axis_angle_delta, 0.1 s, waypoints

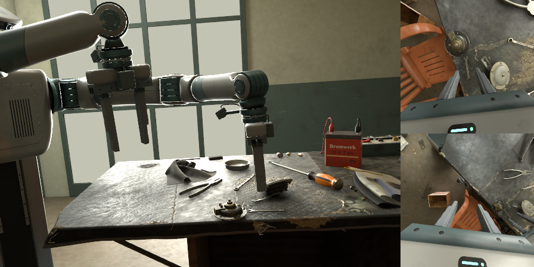R 675 128 233, -3 8 -100, 15 99 7, 60. L 808 427 80, 5 4 -100, -65 76 0, 50. Camera 1316 -231 370, -73 66 -18, 67 74 -7

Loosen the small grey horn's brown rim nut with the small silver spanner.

right position: 0.7 4.4 -2.7; rotation: 0.46 0.23 -0.86 28.9
left position: 0.0 0.0 -0.9; rotation: -0.21 0.18 -0.96 0.8; gripper: 2.6
